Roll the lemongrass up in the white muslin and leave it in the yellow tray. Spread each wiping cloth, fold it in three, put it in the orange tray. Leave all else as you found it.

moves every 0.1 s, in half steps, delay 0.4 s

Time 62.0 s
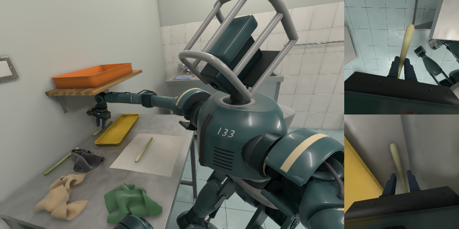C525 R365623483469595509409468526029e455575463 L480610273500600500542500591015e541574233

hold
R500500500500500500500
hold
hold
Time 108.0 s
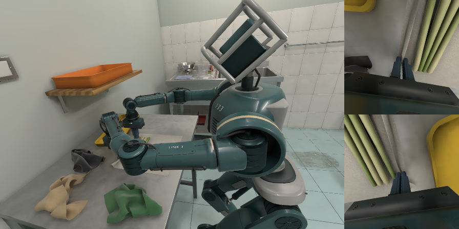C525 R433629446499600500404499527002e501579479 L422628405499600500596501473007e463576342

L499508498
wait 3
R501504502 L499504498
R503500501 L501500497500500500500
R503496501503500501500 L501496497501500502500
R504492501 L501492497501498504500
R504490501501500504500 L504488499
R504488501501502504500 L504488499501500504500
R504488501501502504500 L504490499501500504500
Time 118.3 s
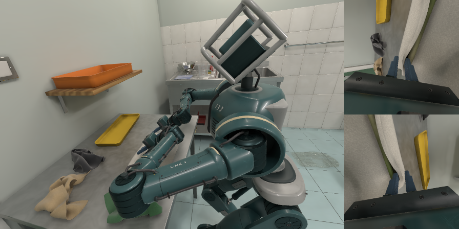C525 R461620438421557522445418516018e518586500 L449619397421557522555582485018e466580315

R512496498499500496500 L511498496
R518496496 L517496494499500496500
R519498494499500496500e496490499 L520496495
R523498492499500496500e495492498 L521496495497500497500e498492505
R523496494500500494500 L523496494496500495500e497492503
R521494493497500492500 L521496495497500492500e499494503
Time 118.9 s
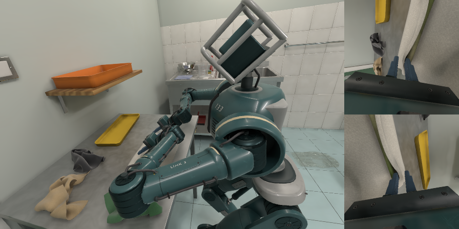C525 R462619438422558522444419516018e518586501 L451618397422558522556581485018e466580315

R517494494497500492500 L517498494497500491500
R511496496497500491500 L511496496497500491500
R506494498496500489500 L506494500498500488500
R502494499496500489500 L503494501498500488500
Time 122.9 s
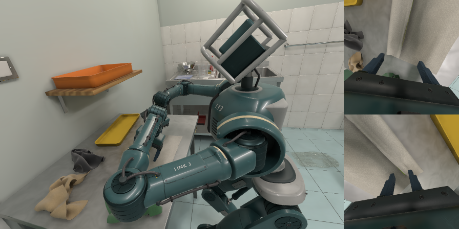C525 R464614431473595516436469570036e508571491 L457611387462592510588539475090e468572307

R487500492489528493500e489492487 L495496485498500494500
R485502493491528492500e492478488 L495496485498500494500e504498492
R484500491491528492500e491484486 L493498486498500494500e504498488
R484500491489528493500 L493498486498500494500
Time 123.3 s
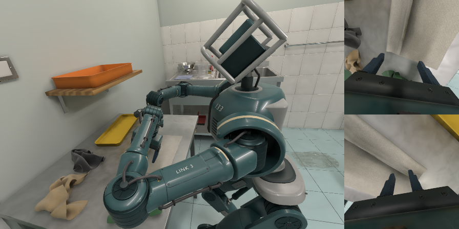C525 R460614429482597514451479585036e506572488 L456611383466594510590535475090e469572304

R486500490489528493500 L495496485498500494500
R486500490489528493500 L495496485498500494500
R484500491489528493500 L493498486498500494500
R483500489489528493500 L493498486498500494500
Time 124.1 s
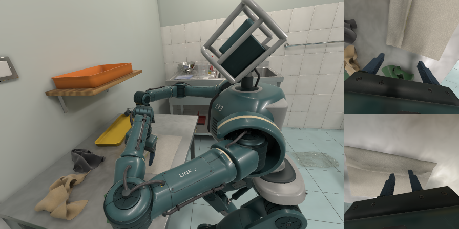C525 R454614425497600504489496599036e502571482 L453609377474596507593527474090e472571299

R483512487500526500500 L492500490498500494500
R483512489500524500500 L493500492498500494500
R486514490500520500500 L494500494499500496500
R489518493500514500500 L494500494499500496500
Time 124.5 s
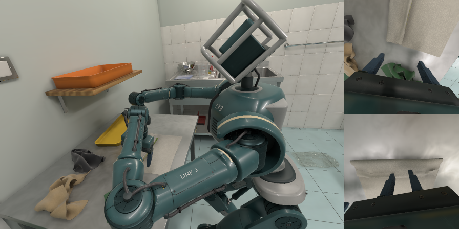C525 R450615422500600500510500599036e500573478 L451609374479597507594522474090e472571298

R492522496500510500500 L494500496
R497524499 L496500495499500498500
R500524500
R500516500 L499500498499500498500
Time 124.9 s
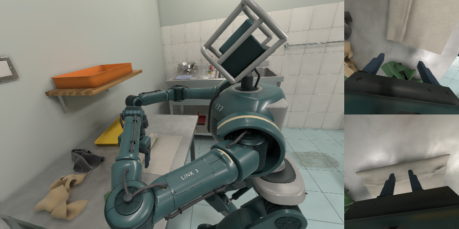C525 R448619420500600500525500597036e499574475 L450609373482598506595519474090e472571297

hold
hold
hold
R500500500
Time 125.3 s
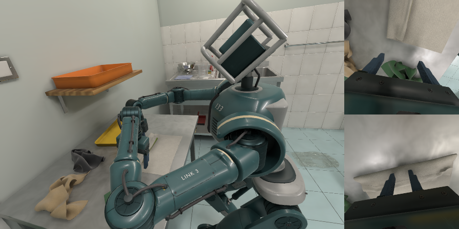C525 R447623420500600500527500596036e499576474 L449609372484598505595517474090e473571297

R500502500
hold
R500504500
R500504500
R500504500
R502502499
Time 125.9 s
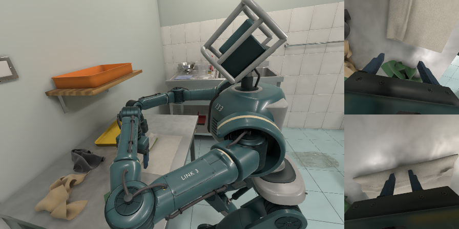C525 R447623420500600500527500596036e499577474 L449609372484599505595517473090e473571297

R508504497
R512504498
R512504498
R511502496
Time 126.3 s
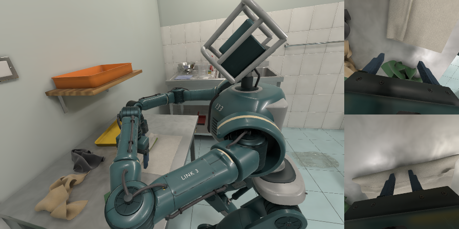C525 R447624420500600500527500596036e499577475 L449609372484599505595517473090e473571297

R509504497
R511504496
R512504498
R511504496
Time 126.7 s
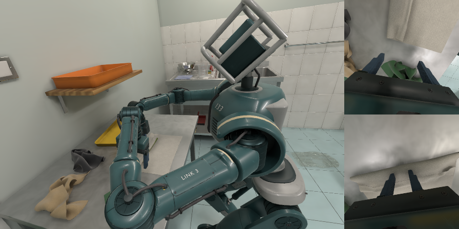C525 R449625420500600500527500596036e499578476 L449609372484599505595517473090e473571297

R511504496
R511504496
R511502496
R511502496
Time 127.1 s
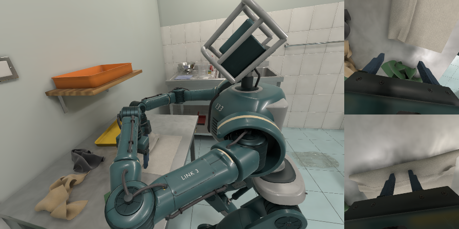C525 R452624419500600500527500596036e500578476 L449609372484599505595517473090e473571297

R511502496
R511502496
R511502496
R509502497
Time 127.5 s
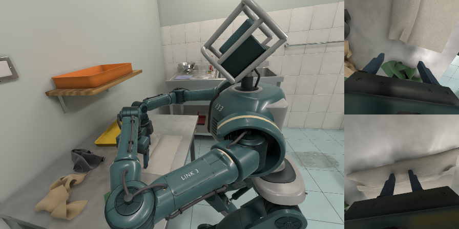C525 R454625418500600500527500596036e500578477 L449609372484599505595517473090e473571297

R509502497
R508502497
R506502498
hold
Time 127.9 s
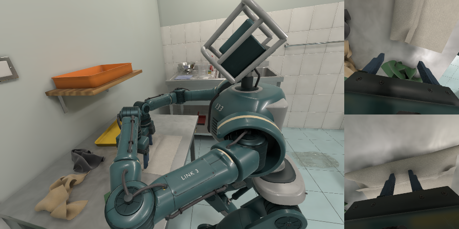C525 R457625417500600500527500596036e501579478 L449609372484599505595517473090e473571297

hold
hold
hold
hold
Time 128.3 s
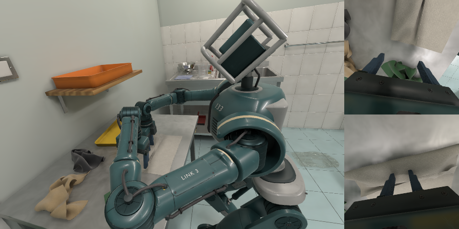C525 R458625417500600500527500596036e501579478 L449609372484599505595517473090e473571297

hold
hold
hold
hold
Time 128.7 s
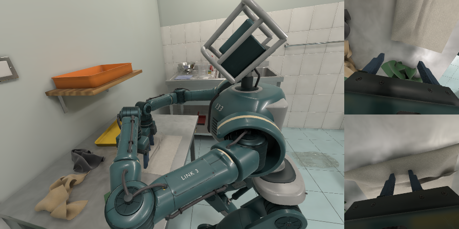C525 R458625417500600500527500596036e501579478 L449609372484599505595517473090e473571297

hold
R500502500
hold
R500504500
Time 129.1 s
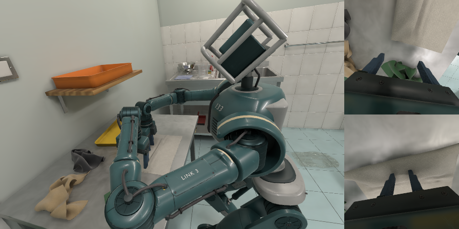C525 R458625417500600500527500596036e501579478 L449609372484599505595517473090e473571297

hold
R504504501
R510504499
R511504496
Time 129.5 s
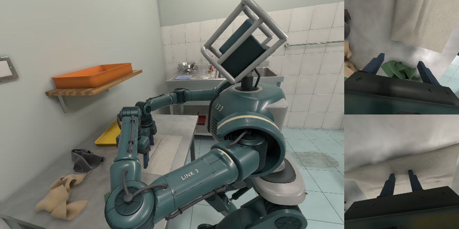C525 R458625417500600500527500596036e501579478 L449609372484599505595517473090e473571297

R511504496
R513504495
R513504495
R511504496
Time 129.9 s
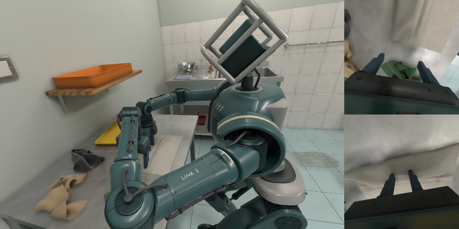C525 R459625417500600500527500596036e501579479 L449609372484599505595517473090e473571297

R512504498
R512502498
R510504499
R506504498500500500500
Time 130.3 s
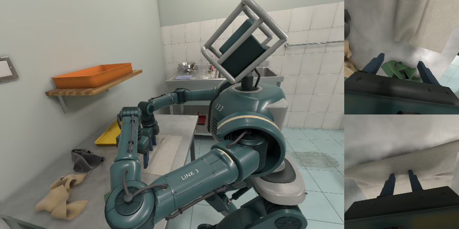C525 R462625416500600500527500596036e501580479 L449609372484599505595517473090e473571297

hold
hold
R501504502
R503504501
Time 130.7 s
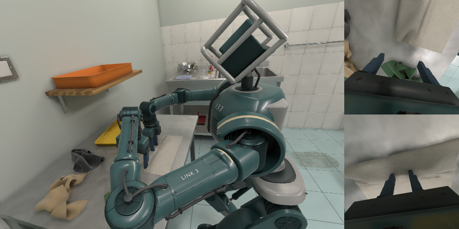C525 R464625415500600499527501596036e502580480 L449609372484599505595517473090e473571297

R506504500
R508504499
R510504499
R512502498
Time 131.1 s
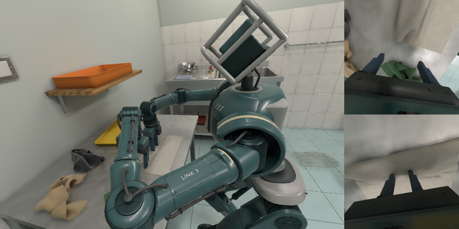C525 R464625415500600499527501596036e502580480 L449609372484599505595517473090e473571297

R512504498
R512504498
R512502498
R511502496
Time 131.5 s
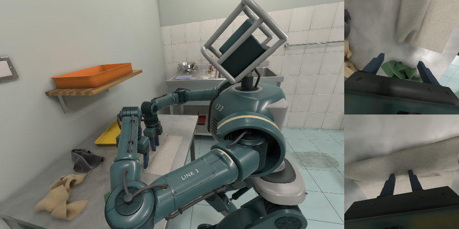C525 R466624415500600499527501596036e502580481 L449609372484599505595517473090e473571297

R511502496
R511502496
R512504498
R512504498
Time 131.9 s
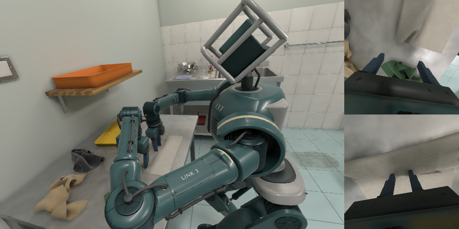C525 R468625414500600499527501596036e502581481 L449609372484599505595517473090e473571297

R511502496
R511502496
hold
hold
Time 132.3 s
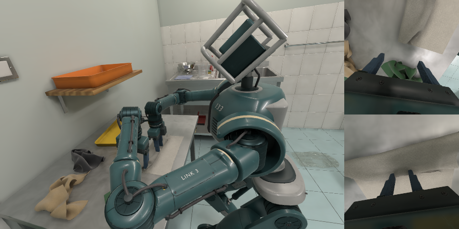C525 R471625414499600499527501596036e503581482 L449609372484599505595517473090e473571297

R502504499
hold
hold
hold
